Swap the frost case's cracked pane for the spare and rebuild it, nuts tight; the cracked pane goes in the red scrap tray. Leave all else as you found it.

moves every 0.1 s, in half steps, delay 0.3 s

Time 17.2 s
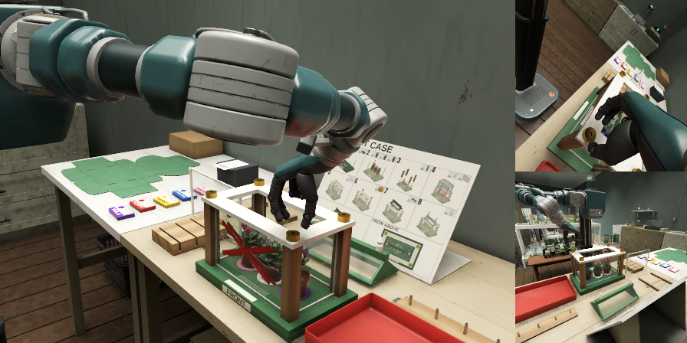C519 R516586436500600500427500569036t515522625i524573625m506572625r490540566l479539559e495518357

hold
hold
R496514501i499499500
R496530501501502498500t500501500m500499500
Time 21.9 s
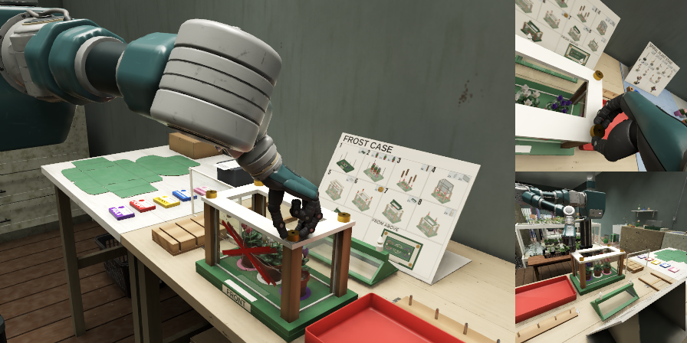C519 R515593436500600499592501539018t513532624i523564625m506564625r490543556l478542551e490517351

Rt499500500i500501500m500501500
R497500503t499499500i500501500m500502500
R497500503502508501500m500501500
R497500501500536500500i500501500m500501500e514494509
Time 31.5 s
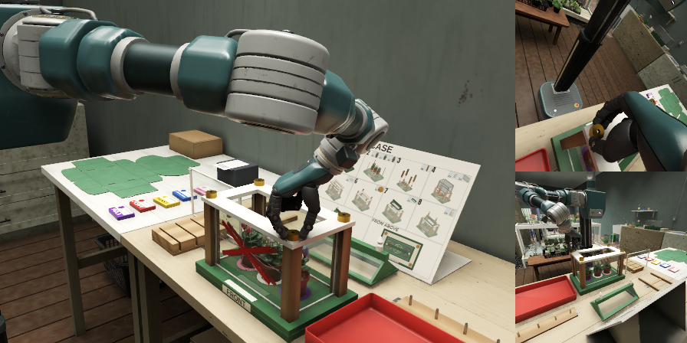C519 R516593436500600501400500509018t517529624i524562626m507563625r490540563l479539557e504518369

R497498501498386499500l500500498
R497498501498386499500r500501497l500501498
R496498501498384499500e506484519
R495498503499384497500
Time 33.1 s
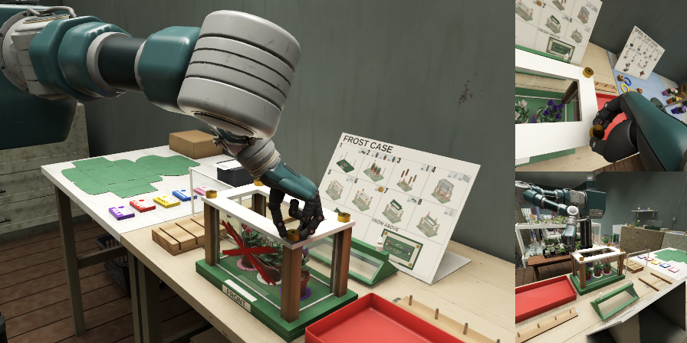C519 R516593436499600499598502520018t515529624i524561626m507563625r490542556l478542551e495515356

R501498498502456501500t500503500i500498500m500499500
R501498498502494501500t500499500i500501500m500501500r500499500
R498498499502534501500t499499500r500499500
R498498499502566501500t499498499i499502499m500502499
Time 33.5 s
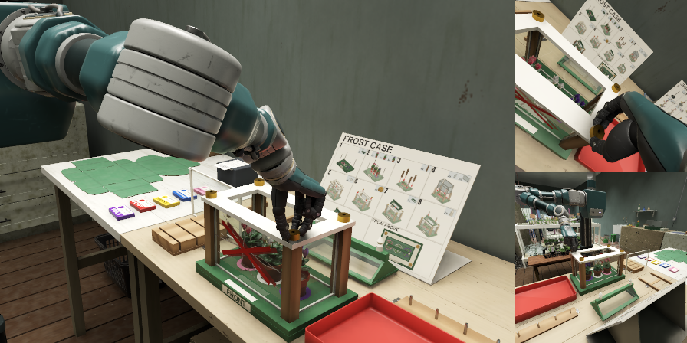C519 R516593437500600499568501573018t516529624i524561626m507563625r490542556l478542551e481517343

R500498500502586501500t500497500i499502500m500502500
R499498502500600500500t500495500i500506500m500505500r500500501l500499501
R497498503500610500500t500496500i500507499r500498503
R497498503500614500500t500499500i500504499r500499506l501498505
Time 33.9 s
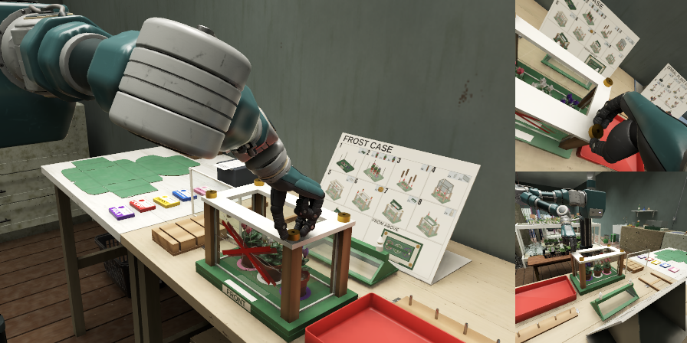C519 R516592436499600500588501548023t515527624i524564626m507565625r490542556l478542551e483517345

R497498503500614500500r500499504l501499503
R496498501500616500500r500500503l501498506e548536590
R494500500499616502500r500500502
R494502500499614504500r500500502l500499504e528512566
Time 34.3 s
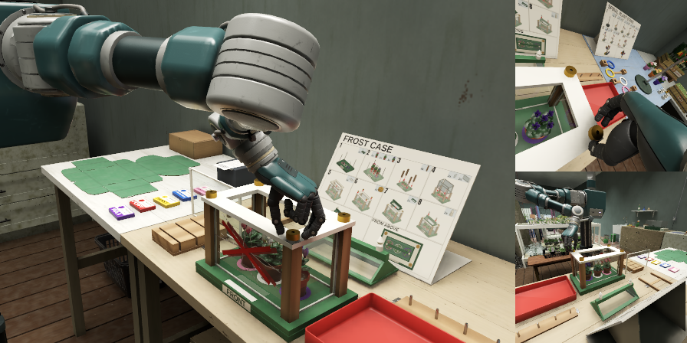C519 R516592436500600501595501469031t515523624i524570625m507569625r490540560l478540554e500516363

R495498503499614502500r500500502e527466566
R495498503499616502500r500500502
R496498501501616503500r500500502
R496500499501614503500r500500502e503488505
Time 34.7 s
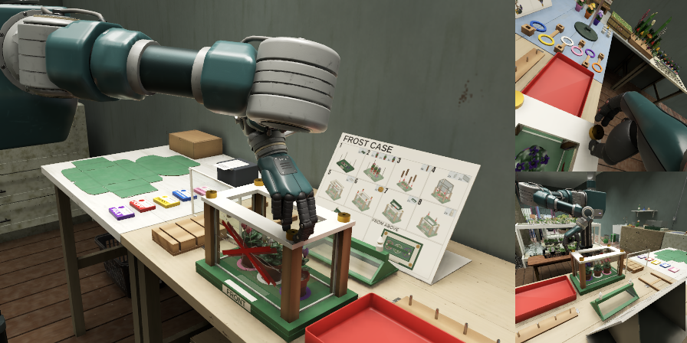C519 R516592436500600501539501408031t515524624i524570625m507569625r490540563l479539559e509520381

R499498497502614501500
R497496501502614501500
R496500501502614501500
R496498501502614501500
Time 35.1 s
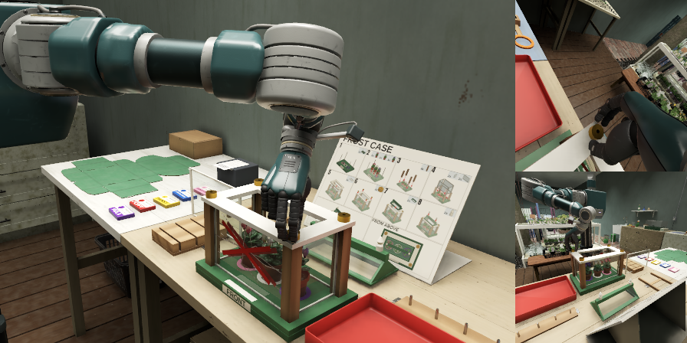C519 R516592436500600500455500411031t515524624i524570625m507569625r490540565l478539559e511517387

R496500499502614501500
R496500499502614501500
R496500499500612500500t500502500i500498500m500498500
R498500499501612498500t500504499i500499500m500499500
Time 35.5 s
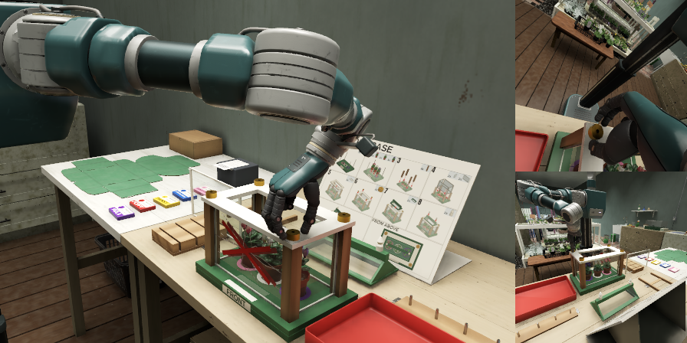C519 R516592436500600500403500476031t515524624i524570625m507569625r490540566l478539559e508518379

R497500501503600499500t500500501i500501500m500500501
R496500501503556499500t500504500i500497500m500496500
R496500501m500495500
Rt500505500m500494500
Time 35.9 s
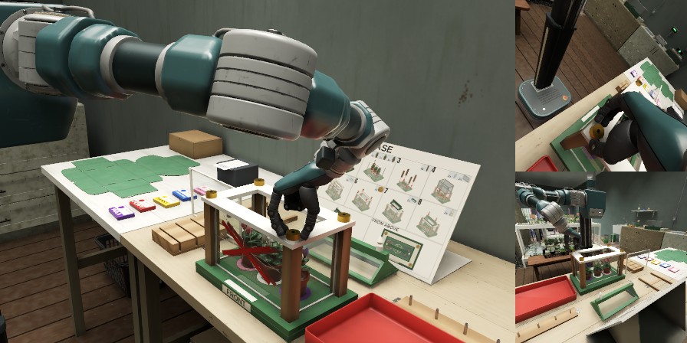C519 R516592436500600499418500557027t515526624i524569625m507568625r490540566l478539559e500518363

Rt500504500i500496500m499500500
Rt500499500m500501500
Ri500496501
Rt500505499i499500500m500497499
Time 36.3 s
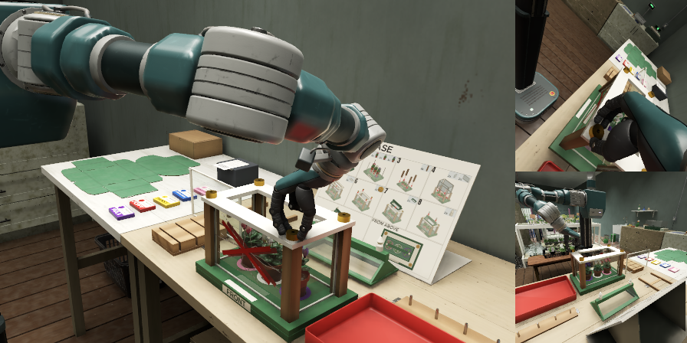C519 R516593436500600500427500569022t515529625i524566625m507564626r490540566l478539559e496518358

Rt500509498i499499499m500495499r500501498l501501498
R497500501500466500500t500508499r500500497
R496498501500420500500t500507498i500498499l501500497e544504559
R495498503498392499500t501507498i500497499m500495498r500500497l500500498
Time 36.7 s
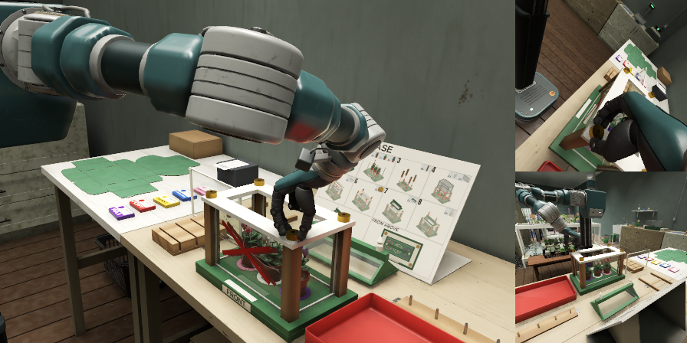C519 R516593436500600500427500568021t515529625i523564626m506564625r490540566l478539559e496518357

R495498503498386499500t501509497i500497499r500500497l500500498
R496498501498386499500t500510497i500496499m500495498r500500497l500500498e540496577
R494498500498384499500t499511497r500500497l501501498
R494498500498384499500t498512497i499495499m500495498l501501498
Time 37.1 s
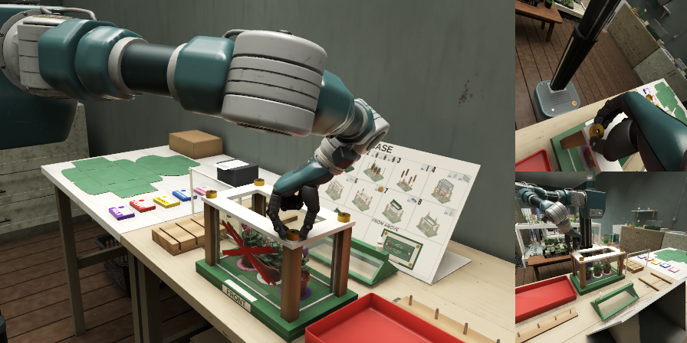C519 R516593436500600501401500515019t516530624i523564625m506563625r490540562l479539556e503518367

R496498501498386499500i499496499r500501497l500501498
R496498499498386499500l500500498
R496498499498386499500l500500498e508486522
R496498499498386499500
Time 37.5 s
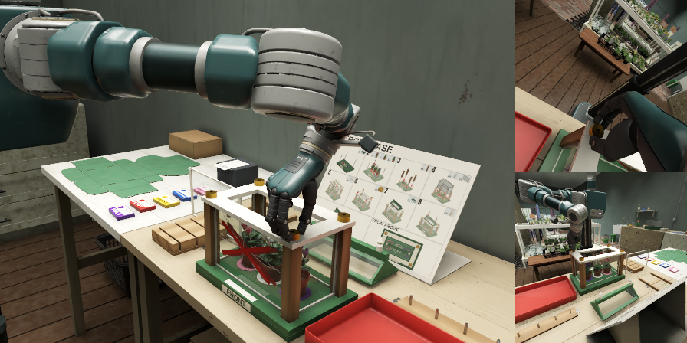C519 R516593436500600501424500435018t517530624i524564625m506563625r490540559l479540554e510518382

R496498499499386497500r499501499l500501499
R496498499499386497500
R496498499498386499500
R498498499498386499500r500501499e479488442
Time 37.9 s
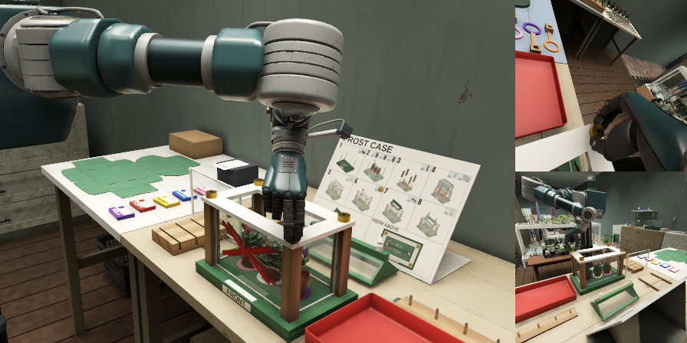C519 R516593436499600500501500400018t516530624i524564625m506563625r491541557l479541552e511516387

R498498499498386499500
R498498499500388500500
R499498497500388500500
R499498497501388498500
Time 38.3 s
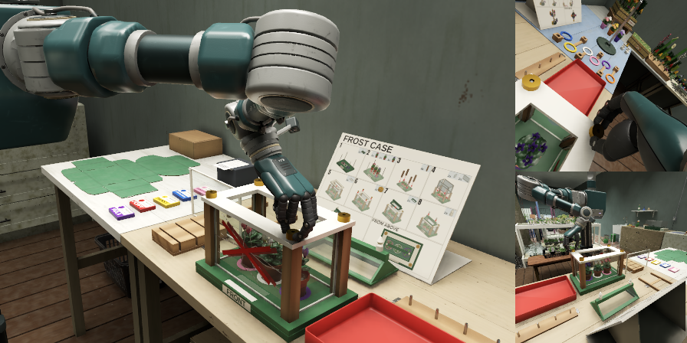C519 R516593436499600500577500436018t516530624i524564625m506563625r490542556l478541551e509514379

R499498497501390498500
R499498497500398500500
R499500497500408500500e429508434
R500500500502418501500t498509497r500501500
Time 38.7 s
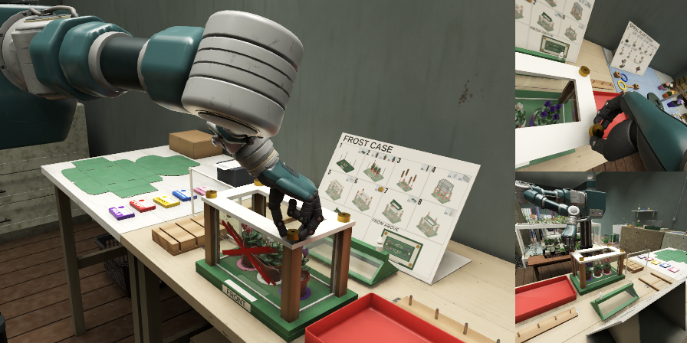C519 R516593436499600499599501514018t516531624i524564625m506563625r490542556l478541551e496515357

R501498498503448499500t499504499i500498500m500498499
R501498498503484499500t500499500i500501500m500501500r500499500
R500498500502528501500t500499500i500501500r500499500
R500496500502562501500t500498500i500502500m500502500
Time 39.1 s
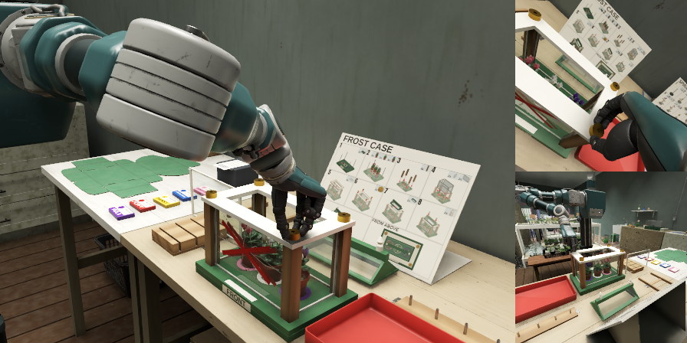C519 R516592436500600499570501572018t516531624i524565625m506564625r490543556l478541551e481517343

R499496502502580501500t500498500i500502500m500502500
R497498503502596501500t500496500i500504500m500504500e564504559
R496498505502610501500t500496500i500502500
R499498504500616500500i499500500
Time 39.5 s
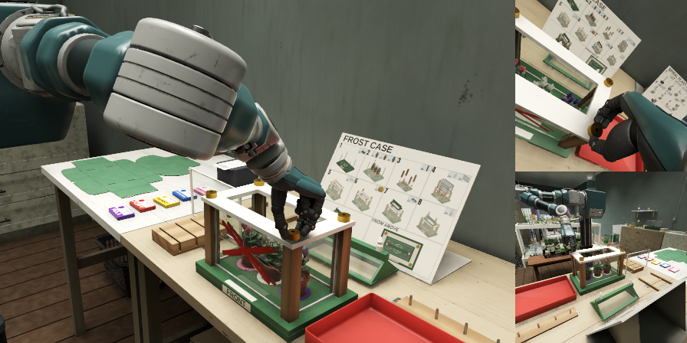C519 R516592435500600499586500551022t516529624i524567625m506565625r490542556l478541551e482517344

R499498504500616500500i500499500m500501500r500500503l500500502e571522604
R495500503500614500500t499499500m500501500r500499504l500499503
R492502499499616502500i500501500r500499503
R494500500499616502500r500499506l501498503e533502577
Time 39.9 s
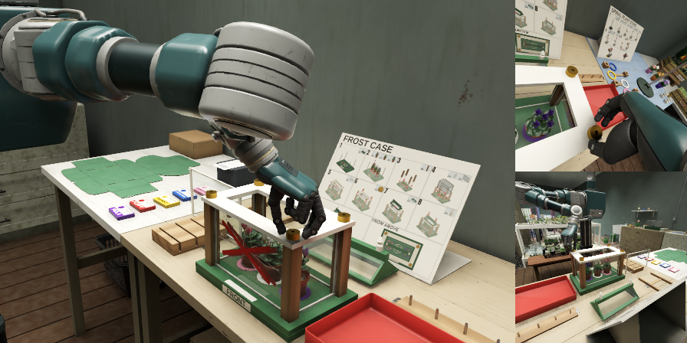C519 R517592436500600501596500473029t516525624i524569625m506569625r490542556l478541551e499517361

R496500501499614502500l500499503e528472568
R496498501499614502500e522452554
R496498501501616503500r500500502l500500502
R496498501501616503500r500500502
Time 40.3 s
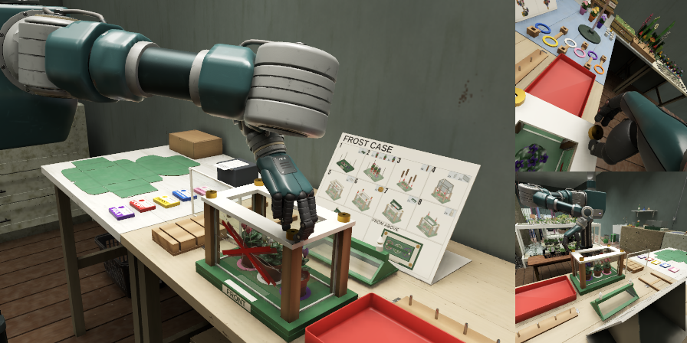C519 R516592436500600501543500410030t515524624i524570625m506570625r490540562l479540555e509522379

R496498499501616503500l501500502
R496498501502614501500e496486482
R496500501502614501500
R497498501502614501500l500500501
